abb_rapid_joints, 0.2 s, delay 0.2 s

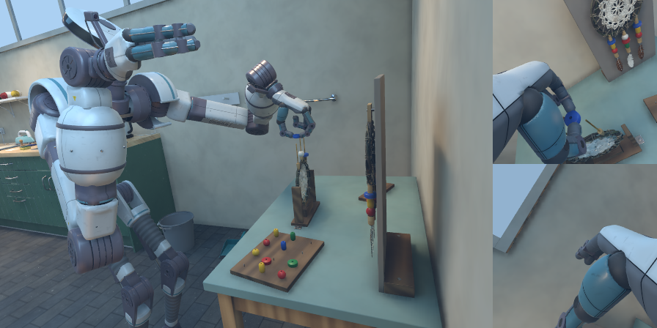R joints 68 14 4 132 19 -82 101, 739 -226 596, 73 68 3, 68 -72 -9, 119, tips 21 -14 152, 30 130 154, 6 130 155. L joints 80 53 -38 122 47 -100 55, 697 269 301, 0 0 -100, -99 -17 0, 10, tips 24 -37 133, 26 -77 135, 8 -56 79. Torso joints 424. Base. Camera 1161 -660 501, -58 77 -25, 81 57 -13
T_ROB_R: MoveAbsJ [67.7,14.5,4.2,132.1,19.0,-82.1,100.7], vmax, fine, tool0;
T_ROB_R: g_MoveTo 119.0;
T_ROB_R: Set_thumb [21.3,-13.6,151.9];
T_ROB_R: Set_index [30.0,129.6,153.6];
T_ROB_R: Set_middle [5.7,130.3,154.5];
T_ROB_L: MoveAbsJ [80.4,52.6,-37.6,122.1,46.5,-99.6,54.8], vmax, fine, tool0;
T_ROB_L: g_MoveTo 9.5;
T_ROB_L: Set_thumb [24.4,-36.6,132.8];
T_ROB_L: Set_index [26.4,-77.4,135.0];
T_ROB_L: Set_middle [8.5,-55.6,79.2];
Set_torso [424.0];
Set_base [0.0,0.0,0.0];

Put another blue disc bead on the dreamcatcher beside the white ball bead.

T_ROB_R: Set_thumb [21.2,-13.5,151.9];
T_ROB_R: Set_index [30.0,129.5,153.6];
T_ROB_R: Set_middle [5.7,130.2,154.5];
T_ROB_L: MoveAbsJ [80.1,51.8,-38.2,122.4,45.4,-99.5,55.5], vmax, fine, tool0;
T_ROB_L: g_MoveTo 0.0;
T_ROB_L: Set_thumb [24.9,-41.9,131.1];
T_ROB_L: Set_index [26.6,-72.7,133.2];
T_ROB_L: Set_middle [8.5,-55.6,79.1];
Set_base [0.0,-0.1,0.0];
